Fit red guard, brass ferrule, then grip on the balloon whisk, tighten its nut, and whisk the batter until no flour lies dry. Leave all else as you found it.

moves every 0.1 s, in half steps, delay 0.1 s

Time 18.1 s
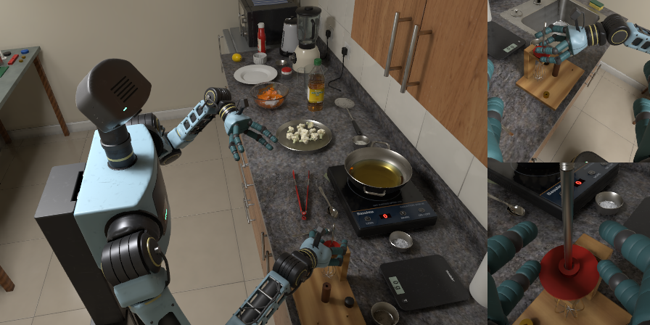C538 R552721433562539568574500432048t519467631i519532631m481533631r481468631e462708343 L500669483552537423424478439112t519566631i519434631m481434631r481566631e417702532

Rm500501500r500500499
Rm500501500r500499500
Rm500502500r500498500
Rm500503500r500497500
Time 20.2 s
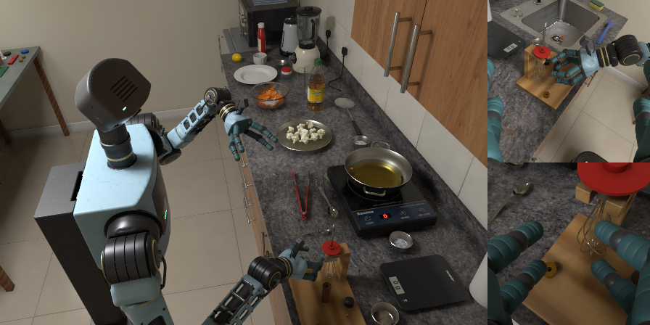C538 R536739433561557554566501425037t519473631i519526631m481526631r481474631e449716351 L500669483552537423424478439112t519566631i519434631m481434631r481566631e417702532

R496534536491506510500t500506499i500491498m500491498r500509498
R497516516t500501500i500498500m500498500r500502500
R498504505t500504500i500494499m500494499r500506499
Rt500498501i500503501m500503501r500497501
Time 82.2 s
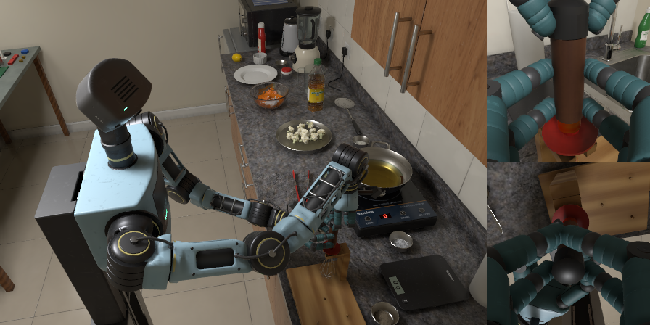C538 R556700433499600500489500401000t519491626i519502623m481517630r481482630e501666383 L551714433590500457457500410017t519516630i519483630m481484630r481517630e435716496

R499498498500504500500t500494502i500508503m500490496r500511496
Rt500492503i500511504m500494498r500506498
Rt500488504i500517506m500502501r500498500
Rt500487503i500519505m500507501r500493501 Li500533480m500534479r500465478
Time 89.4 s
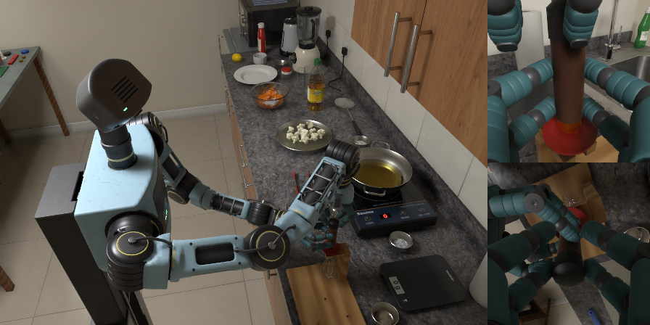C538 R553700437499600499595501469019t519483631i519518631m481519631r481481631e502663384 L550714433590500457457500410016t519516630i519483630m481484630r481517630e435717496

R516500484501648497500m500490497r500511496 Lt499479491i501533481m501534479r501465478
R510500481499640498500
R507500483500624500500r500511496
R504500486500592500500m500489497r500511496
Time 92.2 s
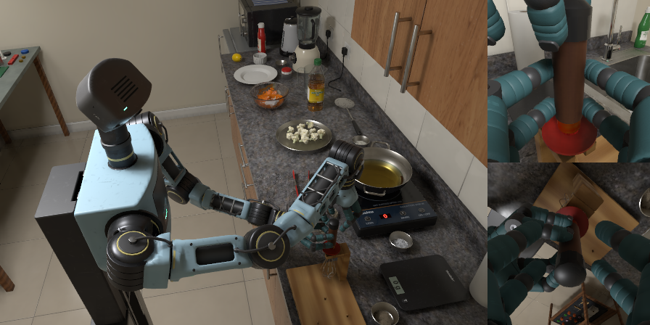C538 R554700437499600499579500439040t519472631i519528631m481528631r481472631e502663384 L550714433590500457457500410016t518516630i519484630m481484630r481517630e435716496

R480498503500378500500t500507498i500490498m500490498r500510498
R481498500501398502500t500505500i500496500m500495500r500505500
R485500499501432502500t500506500i500494500m500494500r500506500
R491500499t500511497i500484495m500484495r500516495
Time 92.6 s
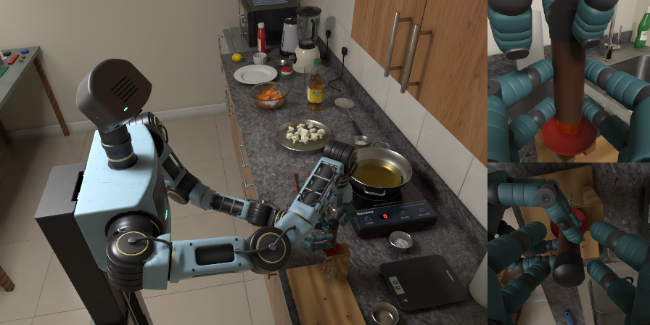C538 R551700438500600499600500505030t519477630i519523630m481523630r481477630e502663382 L550714433590500457457500410016t518516630i519484630m481484630r481517630e435717496

Rt500503500i500497500m500497500r500503500
R498498501500496500500t500503501i500498501m500502501r500498501
Rt500502500i500496500m500492498r500507498
Rt500515493i500477489m500473488r500527488
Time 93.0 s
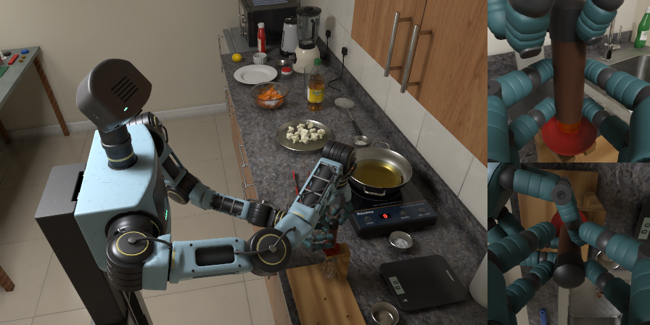C538 R550700438500600499598500521018t519482630i519517630m481520631r481480630e502663381 L550714433590500457457500410016t518516630i519484630m481484630r481517630e435717496

Rt500525486i500463476m500460475r500540475
Rt500520488i500470479m500461475r500539475
Rt500510494i500484489m500466480r500534480
Rt500504498i500492495m500474487r500526487
Rt500498501i500501500m500483493r500517493
Rt500492503i500510504m500492498r500508498
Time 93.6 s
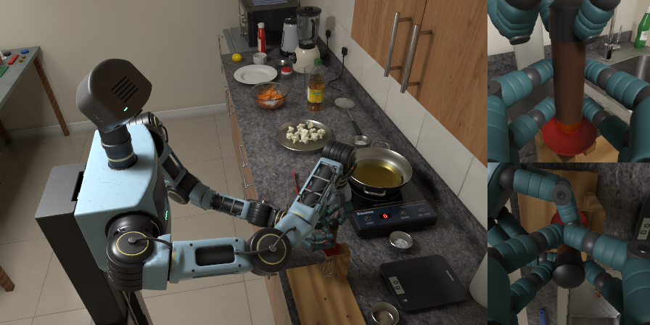C538 R550700438500600499598500521000t519491626i519503624m481518630r481482630e502663381 L550714433590500457457500410016t518516630i519484630m481484630r481517630e435717496

Rt500489504i500515506m500498500r500502500
Rt500495502i500508503m500493498r500507498
Rt500508497i500490495m500479491r500521491
R497500499t500520490i500472483m500465480r500535480
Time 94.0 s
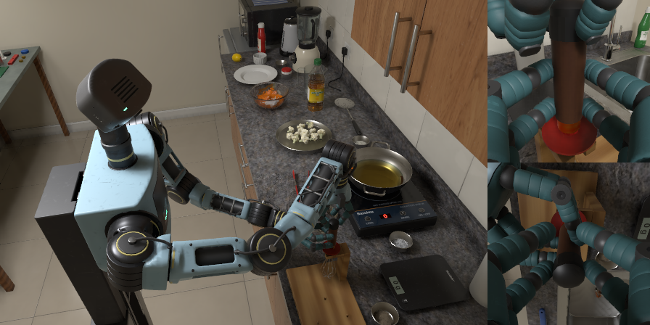C538 R550700438500600499598500521014t519483629i519513629m481519631r481481631e502663381 L550714433590500457457500410016t518516630i519484630m481484630r481517630e435717496

Rt500523487i500468477m500459472r500541473
Rt500513492i500480486m500462476r500538476
Rt500507496i500489493m500469483r500532483
Rt500501499i500497498m500477489r500523489
Rt500495502i500506503m500486495r500514495
Rt500489504i500515506m500496499r500504499
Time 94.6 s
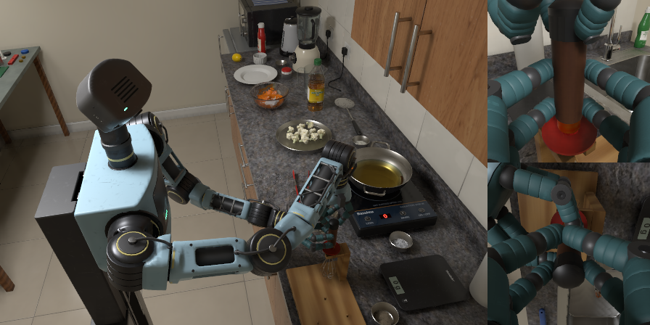C538 R550700438500600499598500521000t519491626i519503623m481518630r481482630e502663381 L550714433590500456456500410016t518516630i519484630m481484630r481517630e435717496

Rt500489504i500516506m500498499r500502499
Rt500502500i500498499m500483494r500517494
Rt500518492i500476486m500468483r500533483
Rt500527485i500464474m500457471r500543471
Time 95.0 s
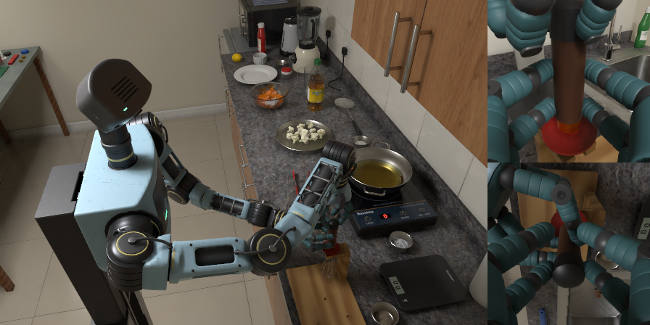C538 R550700438500600499598500521010t519485629i519511627m481518630r481481630e502663381 L550714433590500456456500410016t518516630i519484630m481484630r481517630e435717496

Rt500519488i500473480m500458471r500542471
Rt500511494i500485490m500464478r500536478
Rt500504498i500494496m500472485r500528485
Rt500498501i500502501m500481491r500519491
Rt500492504i500511505m500490497r500510497
Rt500488504i500517507m500498499r500502499
Rt500495502i500508504m500491497r500509497
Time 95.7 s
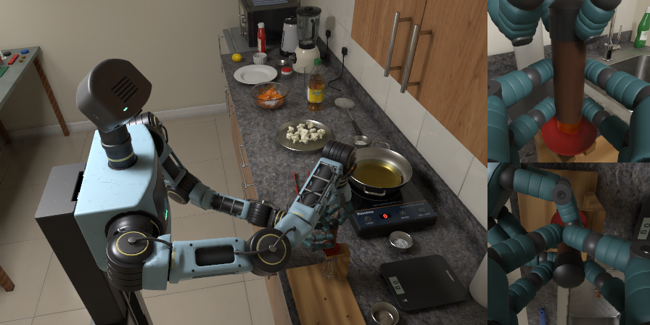C538 R550700438500600499598500521000t519489627i519505624m481518630r481481630e502663381 L550714433590500456456500410016t518516630i519484630m481484630r481517630e435717496

Rt500510496i500487494m500475489r500525489
Rt500524488i500468480m500461476r500539476
Rt500524486i500468476m500458470r500543470
Rt500513492i500481486m500461474r500539474
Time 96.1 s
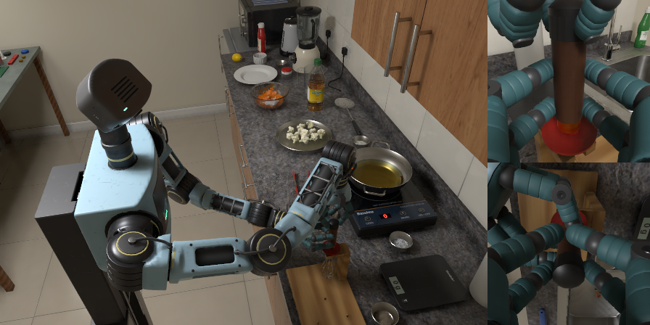C538 R550700438500600499598500521000t519492626i519502623m481518630r481482630e502663381 L550714433590500456456500410016t518516630i519484630m481484630r481517630e435717496

Rt500507496i500490493m500468482r500532482
Rt500501500i500498499m500476489r500524489
Rt500495502i500507503m500485494r500515494
Rt500489504i500515506m500495498r500505498
Rt500488504i500516506m500498499r500502499
Rt500502500i500499500m500484494r500517494
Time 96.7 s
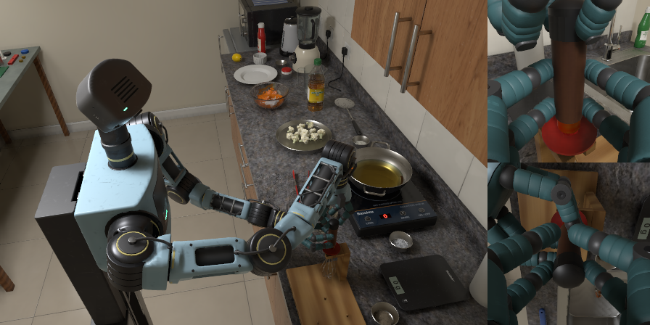C538 R550700437500600499598500521010t519484629i519511626m481519630r481481630e502663381 L550714433590500456456500410016t518516630i519484630m481484630r481517630e435717496

Rt500518492i500477487m500468483r500533483
Rt500527484i500464474m500457470r500543470
Rt500520488i500473480m500458471r500542471
Rt500510494i500485490m500464478r500536478
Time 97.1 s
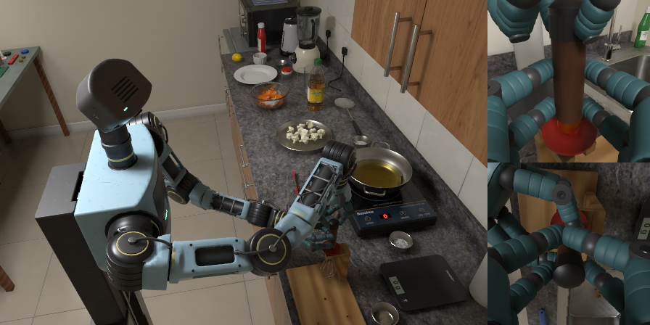C538 R550700438500600499598500521000t519492625i519502622m481518630r481482630e502663381 L550714433590500456456500410016t518516630i519484630m481484630r481517630e435717496

Rt500504498i500493497m500472485r500528485
Rt500498501i500502501m500480491r500520491
Rt500492504i500510505m500489497r500511497
Rt500487505i500518507m500498500r500502500
Rt500495502i500508504m500491497r500509497
Rt500511495i500487493m500474488r500526488
Rt500525486i500467478m500460474r500540474
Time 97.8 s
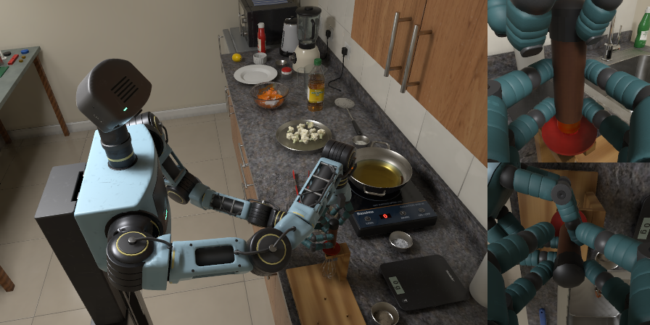C538 R550700437500600499598500521017t519481630i519514628m481519631r481481631e502663381 L550714433590500456456500410016t518516630i519484630m481484630r481517630e435717496

Rt500523486i500468476m500458470r500543470
R498500501500504500500t500513493i500481487m500461474r500539474
R500498500500524500500t500506497i500490494m500468482r500532482
R504498501500548500500t500500501i500498499m500476488r500524488
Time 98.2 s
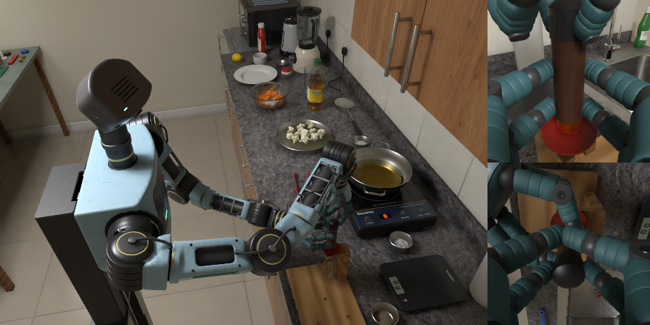C538 R550700438500600499598500521000t519492625i519502622m481517630r481482630e502663381 L550714433590500456456500410016t518516630i519484630m481484630r481517630e435717496

R508500499500570500500t500494503i500506503m500485494r500515494
R510500499500584500500t500489504i500515506m500495498r500505498
R512500498499588498500t500488504i500517506m500498499r500502499
R509498497499584498500t500503499i500498499m500482493r500518493
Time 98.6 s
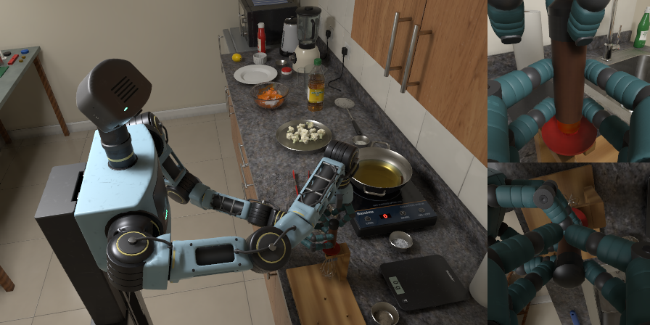C538 R552700437499600499599501488005t519486628i519507625m481519630r481481630e502663383 L550714433590500456456500410017t518516630i519484630m481484630r481517630e435717496

R509500495499570498500t500519491i500475486m500466482r500534482
R504500494500556500500t500527485i500464475m500457471r500542471e499496503 Lt500478490
R502500495500536500500t500519489i500473481r500541471
R499498496500522500500t500510495i500485491m500464478r500535479 Lt500477489i500533480m500535478r500464477
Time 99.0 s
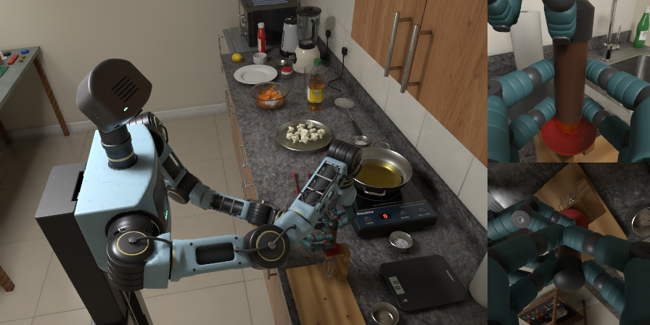C538 R554700437500600500586500449000t519492625i519502622m481517630r481483630e502663385 L550714433590500456456500410017t518517630i519484630m481484630r481517630e435717496

Rt500504498i500493496m500472485r500527485
R497498497500508500500t500498501i500501501m500480491r500519492
R497498497500506500500t500492503i500510504m500489496r500510496
R497500497500506500500t500488505i500518507m500499500r500501500 Li500534479m500536477r500464476
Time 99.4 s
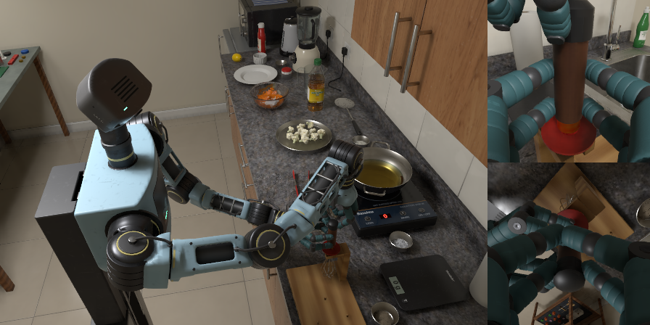C538 R554700437500600500580500441000t519490626i519502623m481518630r481483630e502663384 L550714433590500456456501410016t518517630i519484630m481484630r481516630e435716496

R497500497500506500500t500495502i500509504m500491497r500508497
Rt500511495i500487493m500475488r500525488
R497500497500504500500t500525487i500467479m500460475r500539476
R497500497500504500500t500523486i500468476m500458470r500541471
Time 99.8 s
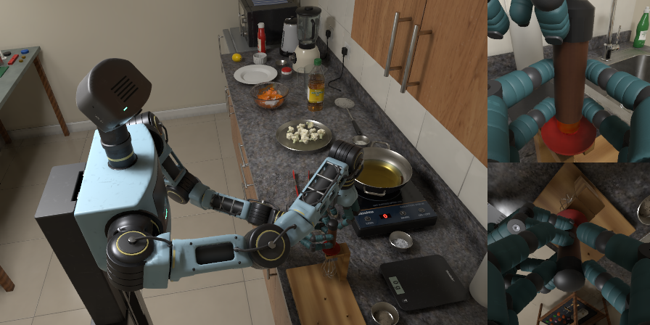C538 R554700437500600500578500438009t519485628i519511627m481518630r481483630e502663384 L550714433590500456456501410016t518517630i519484630m481484630r481517630e434716496

R496500495500506500500t500513493i500481487m500461475r500538475 Lt500476489r500463476
R496500495498506501500t500507496i500489493m500468482r500531482 Lm500537476r500463475
R496498495498506501500t500501500i500497499m500476489r500523489
R497498497498506501500t500495502i500506502m500485494r500514494
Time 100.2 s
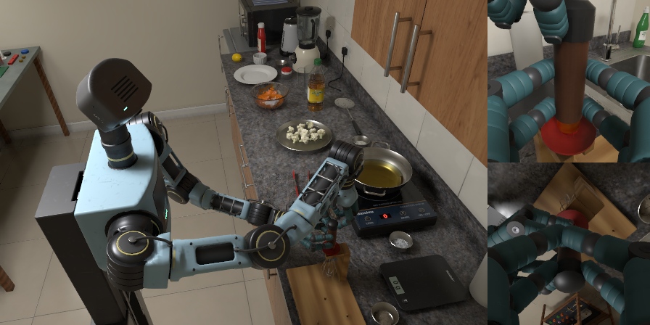C538 R555700437500600500576500435000t519491625i519502622m481517630r481484630e502663385 L550714433590500456456501410016t518517630i519485630m481484630r481516630e434716496

R497500497500506500500t500489505i500515506m500495499r500504499
Rt500488505i500517507m500499500r500501500
R497500497500504500500t500502499i500498499m500483493r500516493
R497500497500504500500t500513494i500484492m500475488r500525488
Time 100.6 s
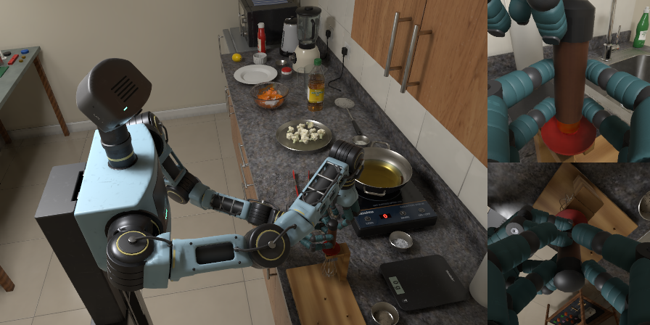C538 R555700437500600500575500433015t519482630i519513627m481518631r481482630e502663385 L550714433590500456456501410016t518517630i519484630m481484630r481517630e434716496

R497500497500504500500t500508497i500489496m500482493r500517493
Rt500492503i500510504m500498499r500502499
Rt500482505i500524507m500508501r500491501
Rt500484504i500522506m500510501r500490501
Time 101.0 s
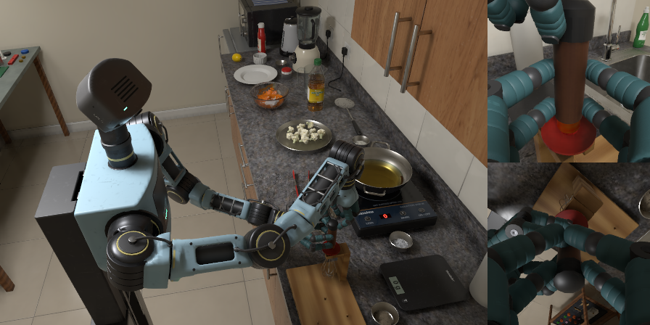C538 R555700437500600500573500432002t519488627i519506625m481518630r481482630e502663384 L550714433590500456456501410016t518517630i519484630m481484630r481517630e434716496

Rm500510501r500490501
Rm500505500r500495500
Rm500501500r500499500 Lm500536477r500463476
hold
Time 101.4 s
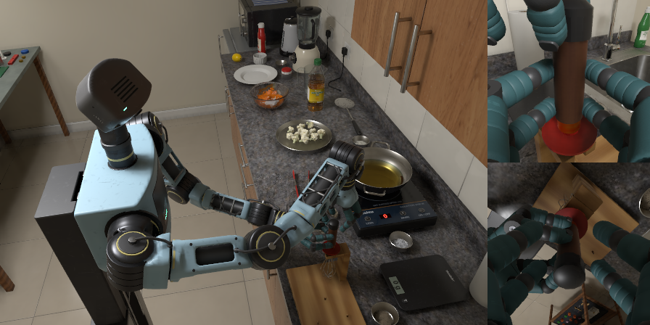C538 R555700436500600500573500432039t519472631i519527631m481528631r481472631e502663384 L550714433590500456456500410016t518517630i519484630m481484630r481517630e435716496

Rt500501500i500499500
Ri500499500
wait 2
R492498501500472500500t500499500i500501500m500501500r500499500
R488498502500442500500
R482500504500408500500
R480500505500388500500t500501500m500499500
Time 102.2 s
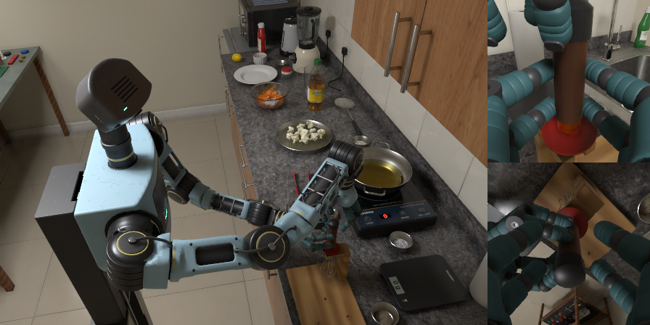C538 R554700437500600500581500441039t519472631i519527631m481528631r481472631e502663384 L550714433590500457457500410016t518517630i519484630m481484630r481517630e435716496

R480500505500388500500t500507498i500491498m500491498r500509498
R482498502500402500500t500505500i500496500m500495500r500504500
R487500500500434500500t500508500i500492500m500492500r500509500e504496492
R492500501t500510497i500485496m500485496r500515496e502494495
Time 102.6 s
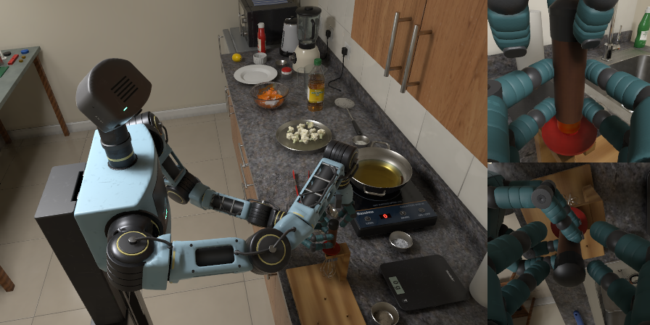C538 R551700437500600500600500498030t519477630i519523630m481523630r481477630e502664382 L550714433590500457457500410016t518517630i519484630m481484630r481517630e435716496

Rt500504500i500497501m500497501r500502501
Rt500502501i500498501m500502501r500498501 Lt501477489i499533480m499535478r500464477
Rt500507498i500489496m500484494r500515495
R497498499500500500500t500520490i500471484m500466482r500533483
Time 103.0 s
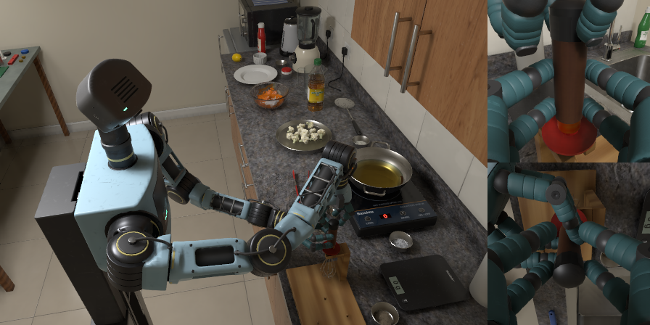C538 R551700437500600500599500513017t519483630i519516630m481521631r481479631e502663381 L550714433590500457457500410016t518517630i519484630m481484630r481517630e435717496

Rt500524486i500465476m500459474r500540475
Rt500512493i500481488m500465480r500534481 Li499534479m499536477r500463476
Rt500505498i500490495m500472487r500527487
Rt500499501i500499500m500481493r500518493
Rt500493503i500508503m500491497r500508497
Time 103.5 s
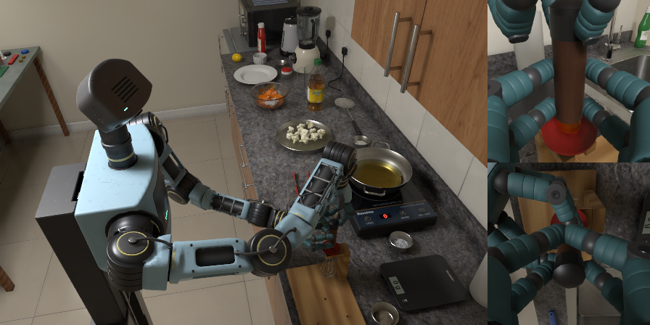C538 R551700437500600500599500513000t519493626i519503625m481518630r481482630e502663381 L550714433590500457457500410016t519517630i519484630m481484630r481517630e435717496

Rt500489503i500514504m500497499r500502499
hold
R498498501500502500500t500501500i500500499m500488496r500511497
R500500500500518500500t500513495i500483492m500475489r500524490
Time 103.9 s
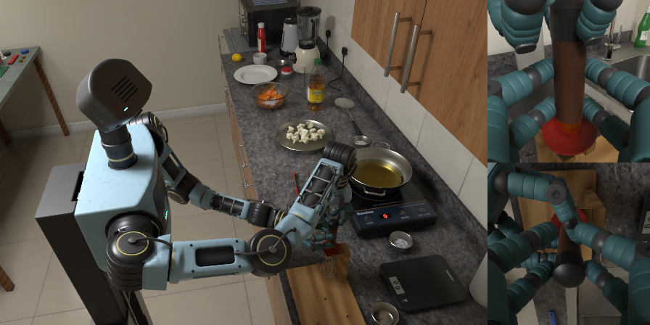C538 R551700437500600500599500513016t519482630i519515629m481520631r481480631e502663381 L550714433590500457457500410016t519517630i519484630m481484630r481517630e435717496

R504500501500538500500t500523488i500468481m500462477r500538478
R506498500500558500500t500521487i500470479m500458471r500541472
R508498499500570500500t500512493i500482488m500463477r500536477
R509498497500574500500t500506497i500491495m500471485r500529485
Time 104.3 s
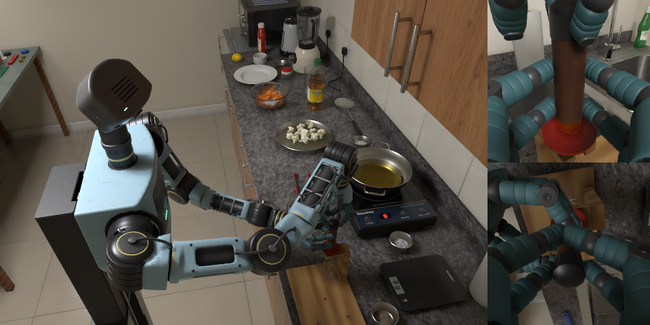C538 R551700437500600500600500496000t519493626i519502623m481518630r481482630e502663382 L550714433590500457457500410016t519517630i519484630m481484630r481517630e435717496

R507498495500570500500t500499500i500499500m500479491r500520491
R505498496500560500500t500493503i500508504m500489496r500511496
R503498497497546499500t500489504i500516506m500498499r500502499
R501498497497532499500m500497499
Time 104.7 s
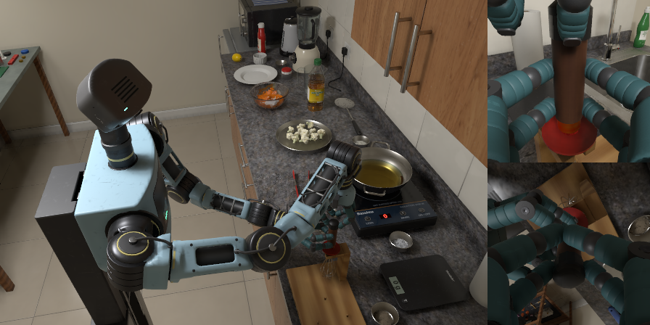C538 R553700437499600500591501458000t519489627i519504625m481518630r481482630e502663383 L550714433590500456456500410016t519517630i519484630m481484630r481517630e435717496

Rt500503499i500498499m500484495r500515495
R499500498500510500500t500517492i500477487m500469484r500530485
Rt500527485i500463474m500457471r500543472
R497498499500506500500t500520488i500472479r500542471
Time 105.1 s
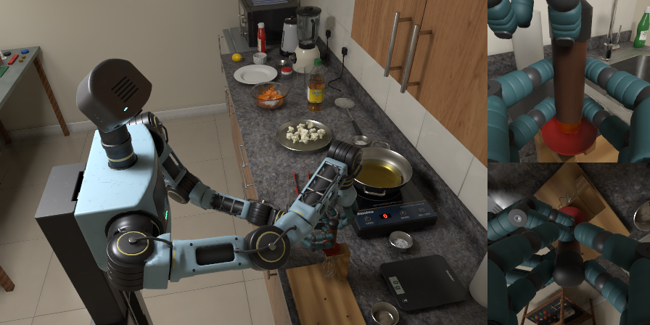C538 R554700437500600499584500446002t519489627i519507626m481518631r481481630e502663384 L550714433590500456456500410016t519517630i519484630m481484630r481517630e435717496

R497498499t500511494i500484490m500464478r500536478
R497498499500506500500t500504498i500493496m500471486r500528486
Rt500498501i500501501m500480492r500520492
R497498499500506500500t500492503i500510504m500489496r500510496
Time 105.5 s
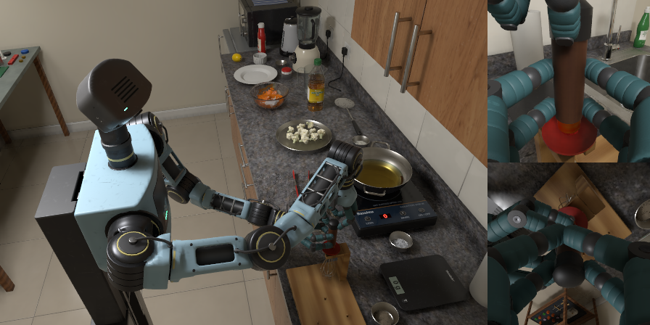C538 R554700437500600499583500444000t519492625i519503623m481518630r481482630e502663384 L550714433590500456456500410016t519517630i519484630m481484630r481517630e435717496

R497500499500506500500t500488504i500517506m500497499r500502499
R497500499500506500500t500495502i500509503m500491497r500509497
R498500501500506500500t500510496i500488494m500475489r500525489 Lt499476489i500535478m500537476r500463475
R498500501500506500500t500524488i500469480m500461476r500539476
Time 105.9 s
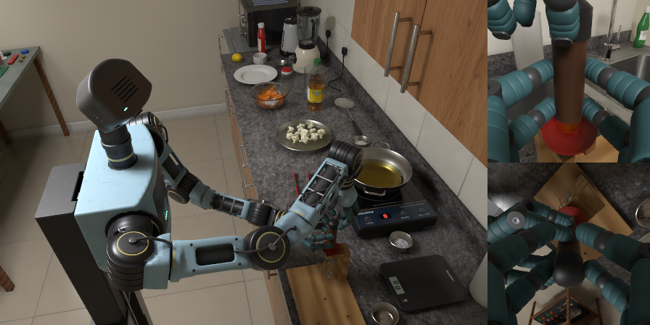C538 R554700436499600500582500442016t519482629i519515628m481519631r481480630e502663384 L550714433590500456456500410016t519517630i519484630m481484630r481517630e435717496

Rt500524486i500467476m500457469r500543470
R497498499500506500500t500513492i500480486m500459473r500540474
Rt500507496i500488493m500466481r500533481
R497498499500506500500t500501500i500497499m500474488r500525489
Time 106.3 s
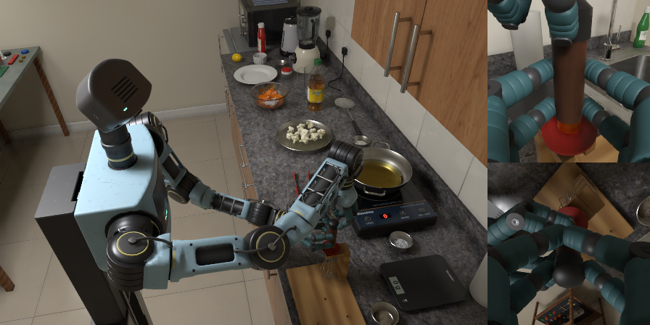C538 R554700436499600500580500440000t519493625i519502622m481518630r481482630e502663384 L550714433590500456456500410016t518516630i519484630m481484630r481517630e435717496

R497498499500506500500t500498501i500501501m500479491r500520492
Rt500494503i500507503m500485495r500514495
Rt500485504i500519506m500498499r500502499
Rt500481505i500525507m500507501r500493501
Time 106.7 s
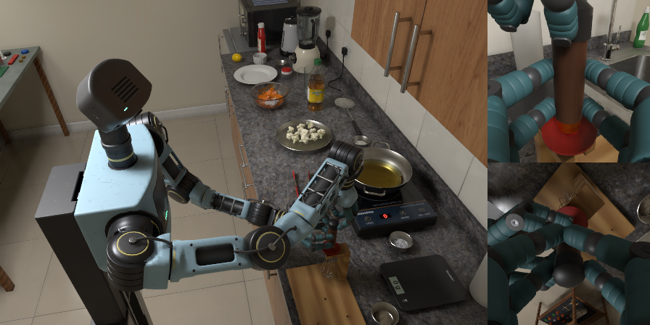C538 R554700436499600500579500439000t519489627i519505624m481519631r481481631e502663384 L550714433590500456456500410016t518517630i519484630m481484630r481517630e435717496

Rm500508500r500492500
Rt500493501i500511502m500508500r500492500
Rm500504500r500496500
Rt500501500i500501500
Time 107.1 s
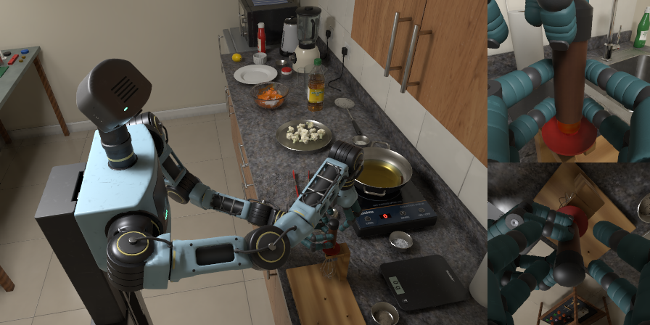C538 R554700436499600499578500438040t519471631i519528631m481526631r481474631e502663384 L550714433590500456456500410016t518517630i519484630m481484630r481517630e435717496

Rt500501500
hold
Ri500499500
Rt500501500
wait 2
R494500502500476500500m500501500
R491498505500448500500t500499500
R485498505500416500500e501494491
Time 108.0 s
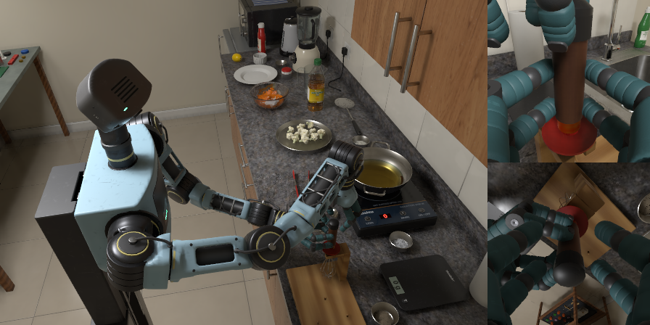C538 R554700436499600499580500440039t519472631i519528631m481527631r481472631e502663384 L550714433590500456456500410016t518517630i519484630m481484630r481517630e435717496

R483498506500398500500t500501500m500499500e502492487
R482500502500398500500t500507498i500491498m500490498r500509498
R484500502500410500500t500505500i500496500m500495500r500504500
R487498500500440500500t500506500i500494500m500494500r500506500
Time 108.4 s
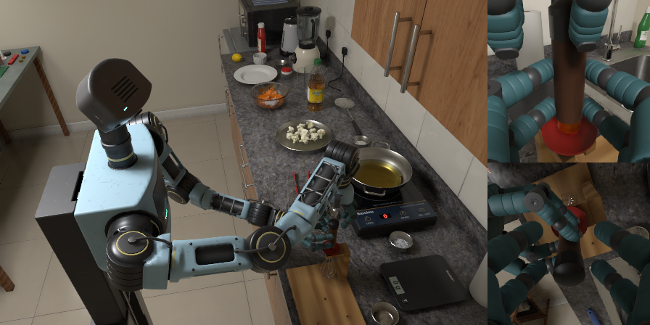C538 R552700437500600499599500486036t519474631i519526630m481526631r481474631e502663382 L550714433590500456456500410016t518517630i519484630m481484630r481517630e435717496

R492498501500468500500t500511497i500485496m500484495r500516495
Rt500504501i500498501m500497501r500503501
Rt500503501i500498502m500502501r500498501
Rt500502500i500496500m500491498r500508498
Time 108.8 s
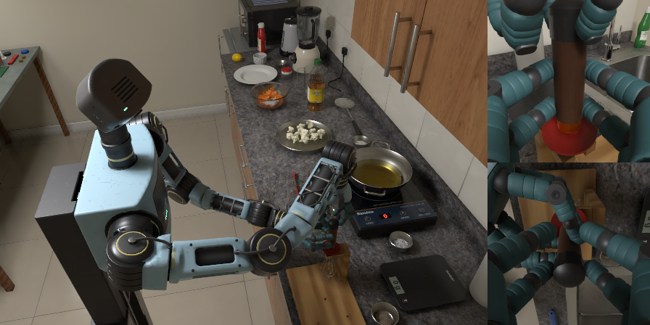C538 R551700437500600499599500513015t519484630i519515629m481520631r481480630e502663381 L550714433590500457457500410016t518517630i519484630m481484630r481517630e435717496

R497500499t500515493i500476489m500472488r500527488
Rt500524486i500464476m500460475r500540476
Rt500517490i500474483m500464479r500535480
Rt500507497i500489493m500471485r500529486
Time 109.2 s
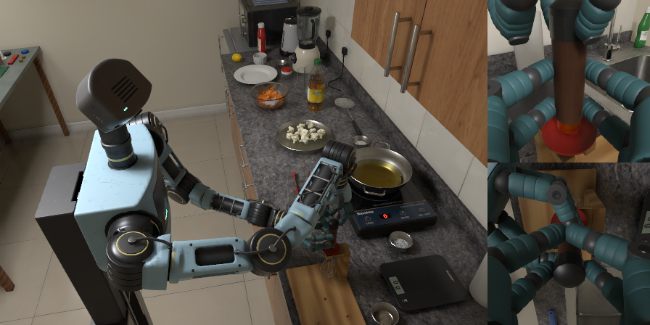C538 R551700437500600499599500513000t519493626i519503625m481519631r481482630e502663381 L550714433590500456456500410016t518517630i519484630m481484630r481517630e435717496

Rt500500499i500498499m500480491r500520492
Rt500494502i500507502m500489496r500510496
Rt500489504i500514505m500497499r500502499
Rm500497499
Rt500502499i500498499m500485495r500514495
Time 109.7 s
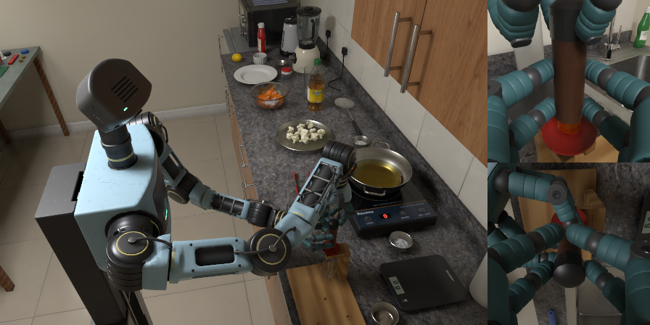C538 R551700437500600499599500513005t519487628i519509627m481520631r481480630e502663381 L550714433590500456456500410016t518517630i519484630m481484630r481517630e435717496

Rt500516493i500478489m500470486r500529487
R498500501500504500500t500526485i500465475m500458472r500542473
R500500500500520500500t500520488i500472479m500458471r500542472
R504498499500540500500t500511494i500484489m500464478r500535479
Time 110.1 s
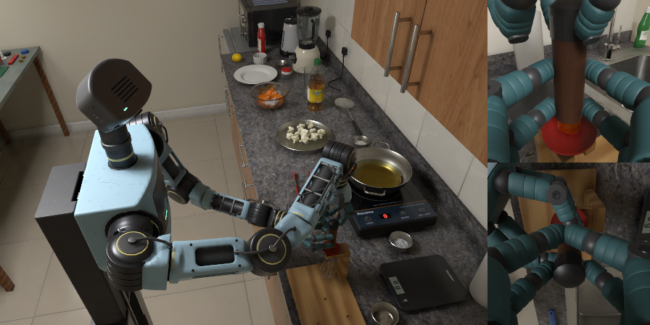C538 R551700437500600499599500513000t519492626i519502624m481519631r481482630e502663381 L550714433590500456456500410016t518517630i519484630m481484630r481517630e435717496

R508498497500558500500t500504498i500493496m500472486r500528487
R509498497500570500500t500498501i500501500m500481492r500519492
R509500495500574500500t500492503i500510504m500490497r500509497
R507500495500572500500t500489504i500516506m500498499r500502499
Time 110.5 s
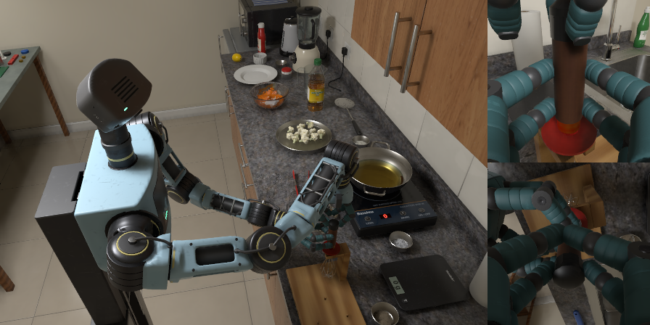C538 R552700437499600499599500486000t519491626i519503624m481519630r481482630e502663383 L550714433590500456456500410016t518517630i519484630m481484630r481517630e435717496

R505498496500560500500t500495502i500508504m500492498r500508498
R505498496499546498500t500509496i500489494m500477490r500522490
R501498497499530498500t500522489i500470481m500463478r500537479
R499500498499518498500t500524486i500467475m500457470r500542471 Lt501477489m499536477
